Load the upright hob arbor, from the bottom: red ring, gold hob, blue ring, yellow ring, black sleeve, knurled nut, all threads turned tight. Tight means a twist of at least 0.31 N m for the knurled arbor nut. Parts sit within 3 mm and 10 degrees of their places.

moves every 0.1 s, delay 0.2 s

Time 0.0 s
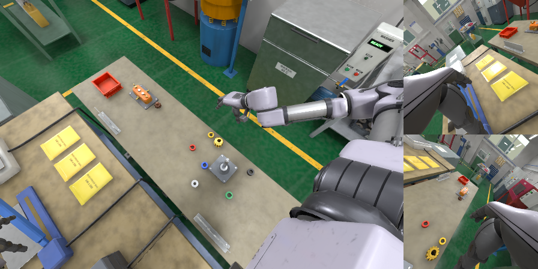C566 R530664353500600500428500570096t515488623i526605624m505606625r484606622l460602603e623587314 L348659238500600500572500430096t515512623i526395624m505394625r484394622l460398603e429637179

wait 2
Rr501490501l500498501
Rr504458494l505476507
Rr505437467l511447495
Rr503449447l512440467
Rr501478457l507462454
Rr500496479l502490466
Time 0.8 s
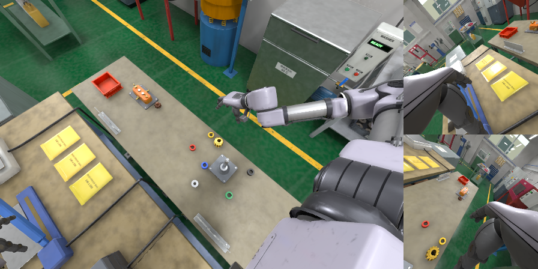C566 R530664353500600500428500570096t515488623i526605624m505606625r488562614l466575610e623587314 L348659238500600500572500430096t515512623i526395624m505394625r484394622l460398603e429637179

Rr500499493l499501485
Rr500500495l500501494
R501500502501501500500t500503501i500497501m500496500l500500496e503517490
R500502501500501500500t500507501i499493501m500493500e504545474
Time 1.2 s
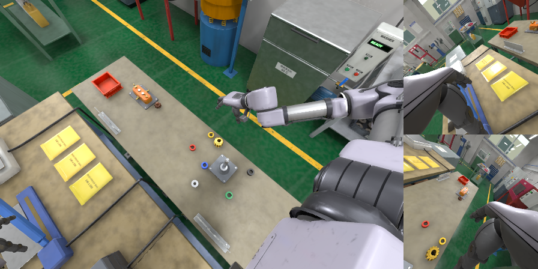C566 R530664353500600500428500570096t515488623i526605624m505606625r489539570l473538564e623587314 L348659238500600500572500430096t515512623i526395624m505394625r484394622l460398603e429637179

R497505497t500510501i499490501m500490500
R494506496499499501500t500511501i499490500m500489500
R491512497499500502500t500510500i499490500m500489500
R486521496498502502500t500511500i499490500m500489500
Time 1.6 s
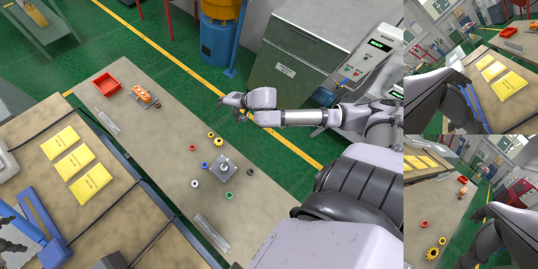C566 R530665353500600500429500570089t515495624i525598626m505599625r489540566l473538560e623602306 L348659238500600500572500430096t515512623i526395624m505394625r484394622l460398603e429637179

R479529492496503503500t500510500i499491500m500494500
R472536490495503504500t500509500i500496500m500495500r500500499l500500499
R469544489495503505500t500499500i500501500m500499500r500500499l500499500
R465548487495503506500t500501500i500499500m500497500r500501500l500499500
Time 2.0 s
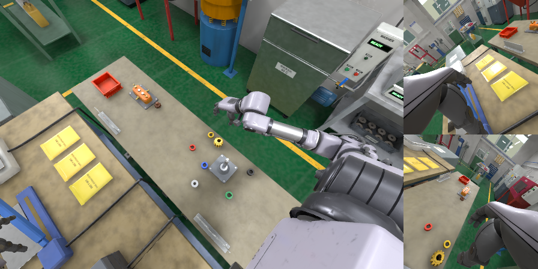C566 R524673351496600496430500571063t515508625i524585626m505586625r489540566l473538560e612629291 L348659237500600500572500430096t515512623i526395624m505394625r484394622l460398603e429637179

R465549487495504506500t500510499i500495499m500495499r500500499l500500499
R466550488495504506500t500499500i500501500m500499500r500500501l500501500
R467551488495504506500t500501500i500499500m500499500
R470551489495504506500t500496500r500500501l500500501
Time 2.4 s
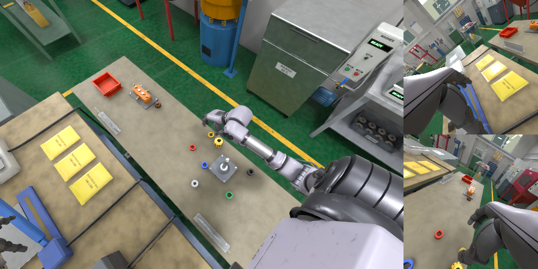C566 R510692346488599489433500575055t515512625i524583626m505583625r489540566l473537559e588649274 L348659238500600500572500430096t515512623i526395624m505394625r484394622l460398603e429637179

R471552490495504507500i500499500
R476553492496504507500
R480553493496504506500
R488546496497503505500
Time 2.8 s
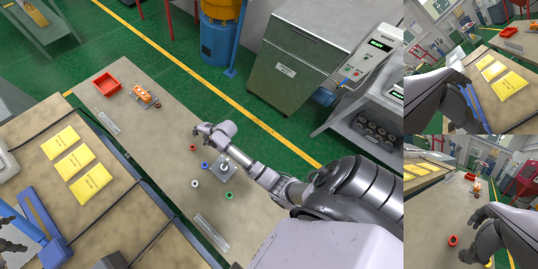C566 R496713341478596482437500578055t515512624i524582626m505582625r489540566l473538560e570654267 L348659238500600500572500430096t515512623i526395624m505394625r484394622l460398603e429637179

R494536498497503504500
R500520500
R501507500
hold
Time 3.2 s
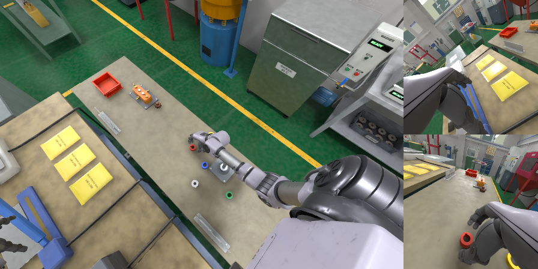C566 R490732339470593478441500581056t515511624i524582626m505582625r489540566l473538560e561654269 L348659238500600500572500430096t515512623i526395624m505394625r484394622l460398603e429637179

R500500500
Rt500499500i500501500m500501500
R498503503t500496500i500504500m500504500
R497507506
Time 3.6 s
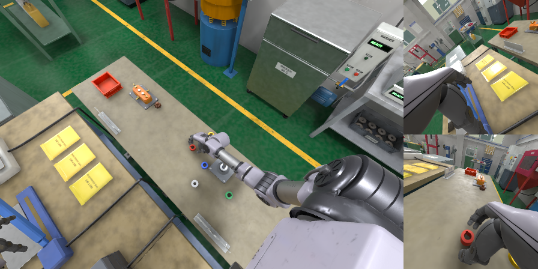C566 R490734339470593478441500581056t515511624i524582626m505582625r489540566l473538560e560654270 L348659238500600500572500430096t515512623i526395624m505394625r484394622l460398603e429637179

R495513508m500503500
R493517510
R494516507
R497511505
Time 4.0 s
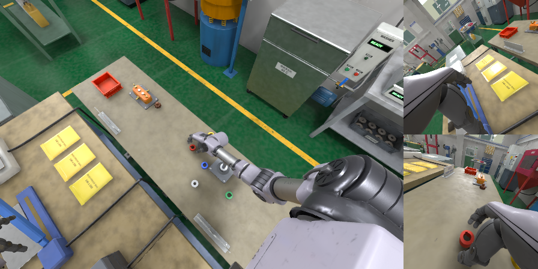C566 R489738341470593478441500581063t515508624i524586626m505586625r489540566l473538560e557654273 L348659238500600500572500430096t515512623i526395624m505394625r484394622l460398603e429637179

R500507501
hold
hold
Rt500502500m500499500
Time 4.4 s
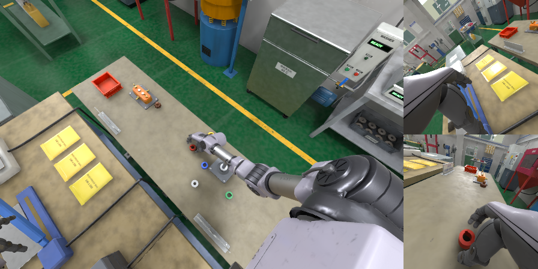C566 R487742343470593478441500581063t515508624i524586626m505586625r489540566l473538560e552652278 L348659238500600500572500430096t515512623i526395624m505394625r484394622l460398603e429637179

R500502500
R500505500t501512500i500495500m500495500r500500498l500500499
R500506500t500501500i500498500m500498500r500500499l500500499
R500505500t500506500i500497500m500497500
R500505500t499496500i500500499m500501500r500500501l500500501
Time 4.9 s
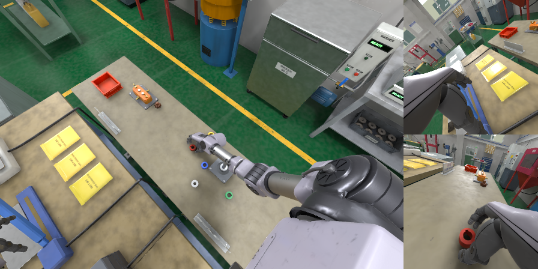C566 R487744343470593478441500581054t515514624i524584626m505583625r489540565l473538559e552652278 L348659238500600500572500430096t515512623i526395624m505394625r484394622l460398603e429637179

R500506500i500500499l500500501
R500500500t500496500i500501500
hold
R501499499m500503501
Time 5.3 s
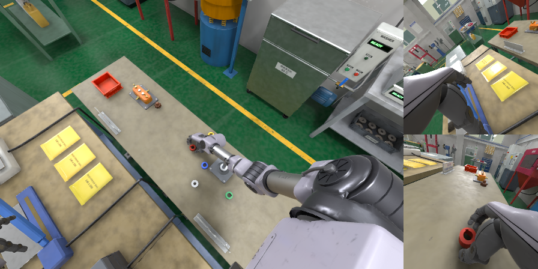C566 R487745343469593478441499581055t515512625i524583625m505580624r489540566l473538560e550652279 L348659238500600500572500430096t515512623i526395624m505394625r484394622l460398603e429637179

hold
hold
Rm500499500
Rt500502500i500498500m500498500
Rt500506500i499494500m500494500
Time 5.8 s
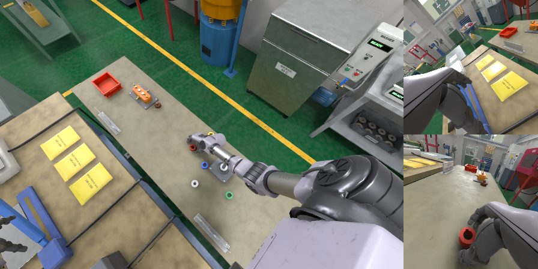C566 R487744343470593478441500581058t515511624i524584625m505584625r489540566l473538560e551652279 L348659238500600500572500430096t515512623i526395624m505394625r484394622l460398603e429637179

Rt500509500i499491500m500492500
Rt500511500i499490500m500490500
Rt500511500i499489500m500489500
Rt500510500i499489500m500489500
Rt500500499i500498500m500489500
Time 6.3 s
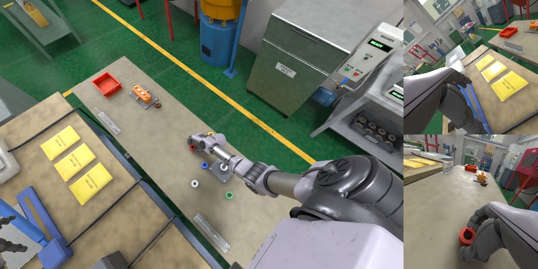C566 R487744343470593478441500581041t515519625i523575625m505576625r489540566l473538560e551652279 L348659238500600500572500430096t515512623i526395624m505394625r484394622l460398603e429637179

Rt501505499i500497499m500498499
Rt502516496i500494498m500497497r500500498l500500498
Rt502526493i499490497m500494496r500500497
Rt502525493i499489497m500491496l500500497
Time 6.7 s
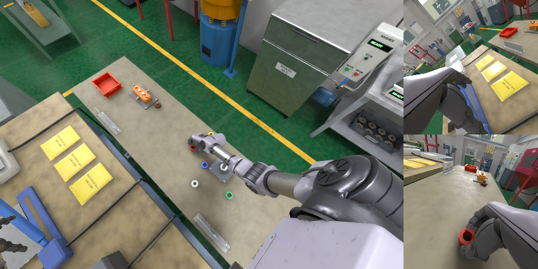C566 R487744343470593478441500581033t515520625i523570626m505567626r489540566l473538560e551652279 L348659238500600500572500430096t515512623i526395624m505394625r484394622l460398603e429637179

Ri499487497m500490497r500500497
Rr500500497l500500498
Rt503519495i499489497m500491497l500500498
Rt502516496i499491498m500493498r500500497l500500498
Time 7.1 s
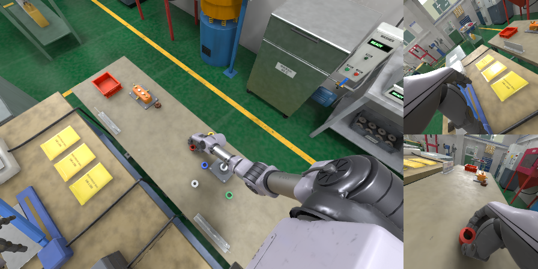C566 R487745343470593478441500581031t514524624i523570625m505569625r489540563l473538557e551652279 L348659238500600500572500430096t515512623i526395624m505394625r484394622l460398603e429637179

R500498500l500500498
R500487500500501500500r500501497l500501498
R501475499500504500500l500501498
R505464498500511500500
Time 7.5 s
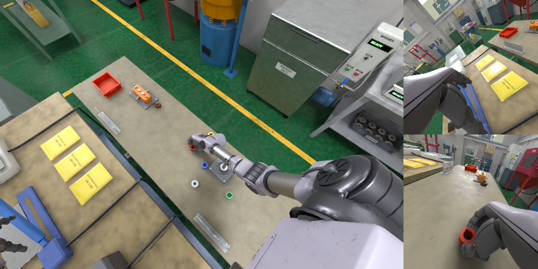C566 R487744343470593478441500581031t514523624i523570625m505569625r489540559l473538554e551652279 L348659238500600500572500430096t515512623i526395624m505394625r484394622l460398603e429637179

R512459495500518501500t503517496i499490498r500501499l500501498
R524454490500523501500t503520495i499489497m500491497r500501499
R536455486500526500500t503522494i499487497m500490496r500501499l500501499
R545458483500528500500t503523494r500501499l500501499
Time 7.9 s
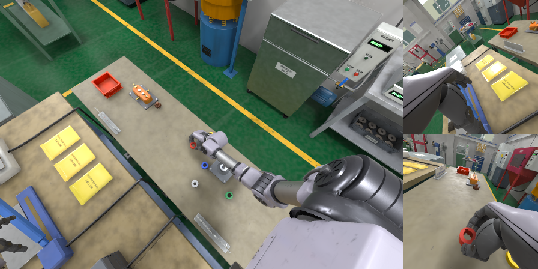C566 R489731342467593483454500589031t514523624i523571625m505569625r488541557l473539552e559655267 L348659238500600500572500430096t515512623i526395624m505394625r484394622l460398603e429637179

R551461481500530500500
R554462480500530500500
R554462480500530500500
R551464480500529501500
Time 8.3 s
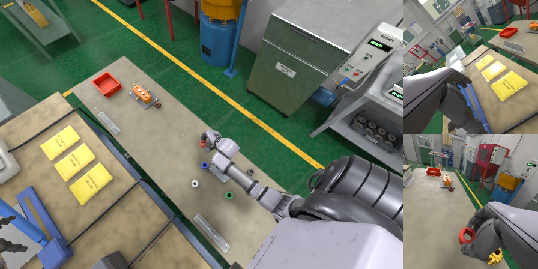C566 R507713336463593496491500600031t515524624i523570625m505569625r488543556l472540551e574653249 L348659238500600500572500430096t515512623i526395624m505394625r484394622l460398603e429637179

R549465481500528500500
R540472485500522500500
R528480490499516500500
R515491494499509500500
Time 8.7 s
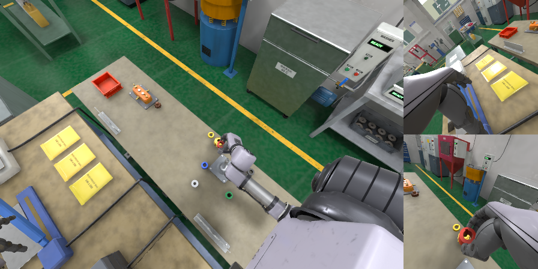C566 R528698328464593512532500595031t515524624i523570625m505569625r488543556l472540551e587647234 L348659238500600500572500430096t515512623i526395624m505394625r484394622l460398603e429637179

hold
R500501500
hold
hold
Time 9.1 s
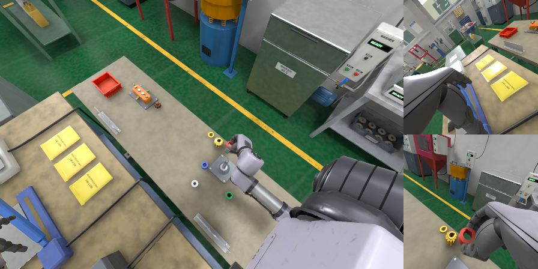C566 R536692325466592517546501589031t515524624i523570625m505569625r488543556l472540551e590645230 L348659238500600500572500430096t515512623i526395624m505394625r484394622l460398603e429637179

hold
B501502497
B505506489
B511512478
B518519467
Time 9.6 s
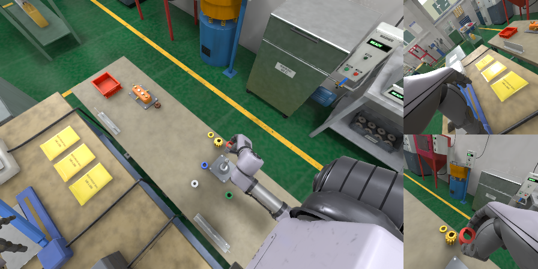C566 R536692325466593517546501589031t515524624i523570625m505569625r488543556l472540551e590645230 L348659238500600500572500430096t515512623i526395624m505394625r484394622l460398603e429637179

B524526456
B529531446
B533534439
B537538432
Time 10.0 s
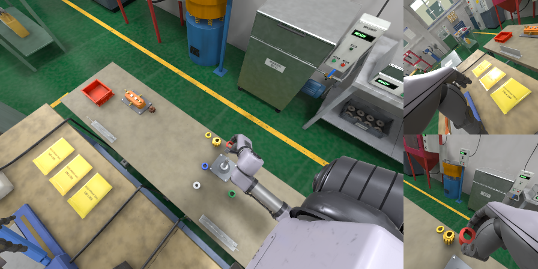C566 R536691323466593517546501589031t515524624i523570625m505569625r488543556l472540551e591643228 L348657236500600500571500430096t515512623i526395624m505394625r484394622l460398603e431635175

B540541426
B543543421
B544544419
B545545417
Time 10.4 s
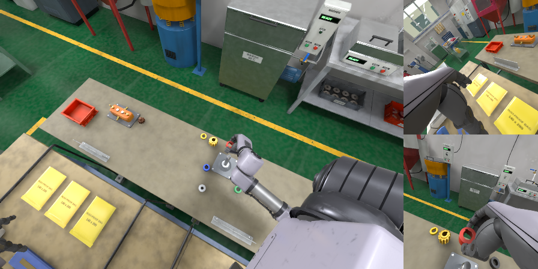C566 R535690323466593518548501588031t515524624i523570625m505569625r488543556l472540551e590642228 L345657240500600500570500428096t515512623i526395624m505394625r484394622l460398603e429634177

B545545417
B544544419
B542542423
B539539429
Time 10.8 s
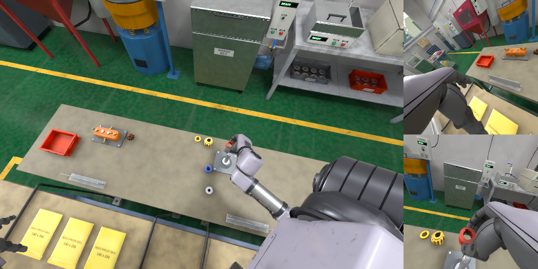C566 R538692321466593516545501589031t515524624i523570625m505569625r488543556l472540551e596644228 L351659232500600500572500431096t515512623i526395624m505394625r484394622l460398603e437636171

B536536434
B532532441
B527528450
B520522461
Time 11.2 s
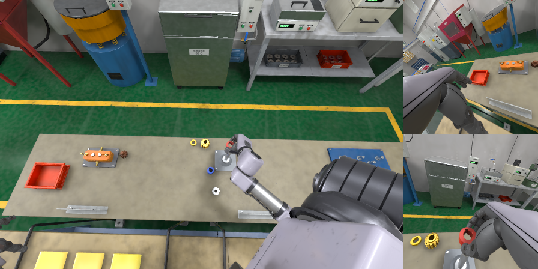C565 R535685325466593517548501588031t515524624i523570625m505569625r488543556l472540551e590637230 L346652240500600500570500429096t515512623i526395624m505394625r484394622l460398603e429629178

B514517471
B509510482
hold
hold
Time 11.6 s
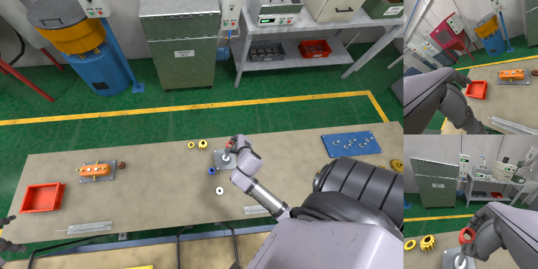C566 R537689322466593517546501589031t515524624i523570625m505569625r488543556l472540551e592641227 L349656234500600500572500430096t515512623i526395624m505394625r484394622l460398603e431633175

hold
hold
hold
hold
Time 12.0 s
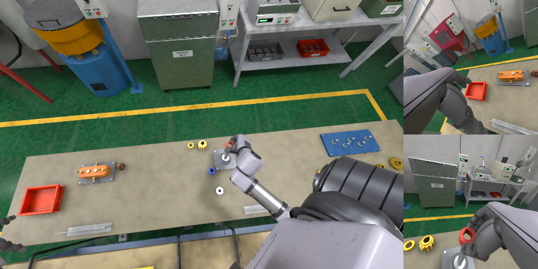C566 R537689322466593517545501589031t515524624i523570625m505569625r488543556l472540551e592641227 L350656233500600500572500431096t515512623i526395624m505394625r484394622l460398603e431633175

R501503496
R502506493
R502510494
R501512498
R500515500
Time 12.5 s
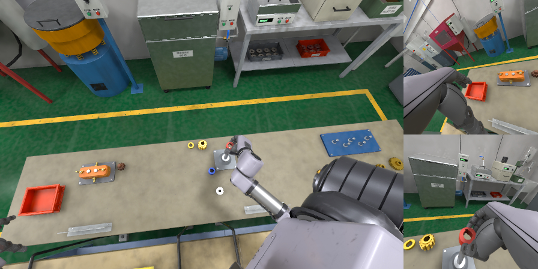C566 R537690321466593517545501589031t515524624i523570625m505569625r488543556l472540551e592641226 L350656233500600500572500431096t515512623i526395624m505394625r484394622l460398603e431633175

R500516500
R500517500
R500517500
R500517500
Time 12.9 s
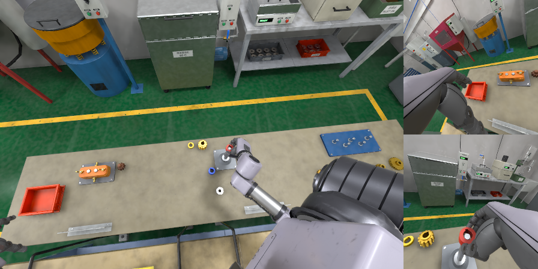C566 R537696320466593517545501589031t515524624i523570625m505569625r488543556l472540551e591641226 L350656233500600500572500431096t515512623i526395624m505394625r484394622l460398603e431633175

R500516500
R500516500
R500519501
R500531500
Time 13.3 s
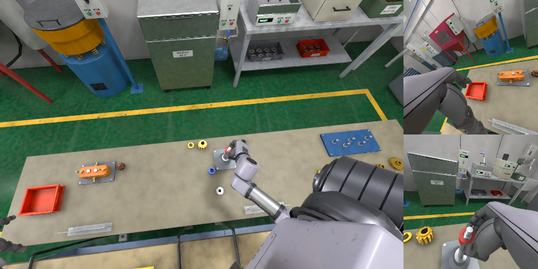C566 R537703320466593517545501589031t515524624i523570625m505568625r488543556l472540551e591641227 L350656233500600500572500431096t515512623i526395624m505394625r484394622l460398603e431633175

R500544500m500491497
R500549500
R500544500
R500532500
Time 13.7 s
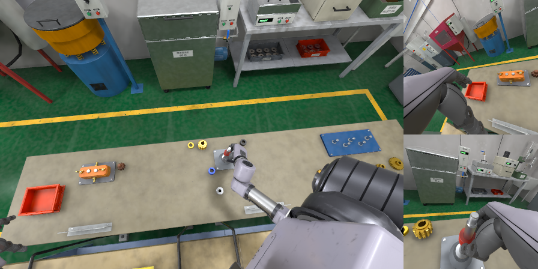C566 R537716320466593517545501589031t515524624i523570625m505568625r488543556l472540551e589643230 L350656233500600500572500431096t515512623i526395624m505394625r484394622l460398603e431633175

R500520500
R500510500
R500505500
R500502500
